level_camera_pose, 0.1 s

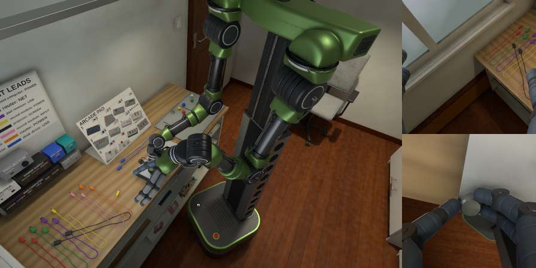R -178 1122 736, 0 100 0, 18 0 98, 17, tips 0 -18 145, 12 13 145, -12 20 147. L -153 662 407, -72 53 -45, -31 34 89, 126, tips 0 75 145, 12 -75 147, -12 -74 146. Base. Camera 1184, 5 72 70, 100 -7 0
R455780434500600500518500598017t500500500i500500500m500500500 L462666352428553455469534589126t500500500i500500500m500500500 B500500500

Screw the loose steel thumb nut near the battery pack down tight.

R456779434500600500518500598020t500499500i500502500m500501500 L462665352428553455469534589126t500499500
